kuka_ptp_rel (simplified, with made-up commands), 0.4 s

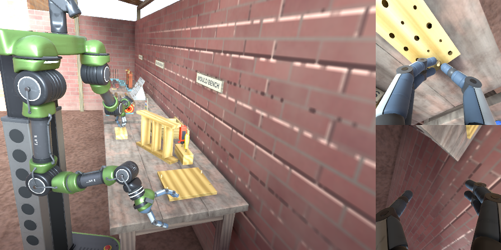R joints 3 -10 120 -11 -78 -48, 555 -218 115, 81 30 -50, 17 69 70, 104, tips 0 -61 145, 12 60 147, -12 60 147. L joints 92 41 50 -37 -75 -110, -5 868 57, 0 0 -100, -92 38 0, 8, tips 0 14 146, 12 -12 147, -12 -12 147. Torso joints 588. Base. Camera 626 -1017 745, -3 95 -31, 99 6 8

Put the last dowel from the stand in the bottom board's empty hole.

R: PTP_REL {A1 -0.10, A2 0.01, A3 0.02, A4 -0.08, A5 -0.05, A6 0.07}
R: GRIP(104.2)
L: PTP_REL {A1 -0.06, A2 0.18, A3 -0.61, A4 -0.08, A5 0.28, A6 0.30}
L: GRIP(3.2)
L: SET_thumb({thumb_x 0.0, thumb_y -5.1, thumb_z -0.1})
L: SET_index({index_x 0.0, index_y 3.2, index_z 0.0})
L: SET_middle({middle_x 0.0, middle_y 5.1, middle_z 0.0})
